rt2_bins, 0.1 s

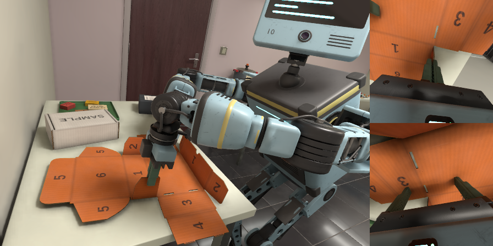R 590 -73 837, 28 0 -96, 1 100 0, 110. L 670 125 885, 12 0 -99, 2 100 0, 2. Base. Camera 819 565 1253, -41 -83 -38, -91 38 16

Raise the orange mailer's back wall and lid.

0 128 128 128 128 128 128 0 124 128 130 127 116 127 248 128 128 128
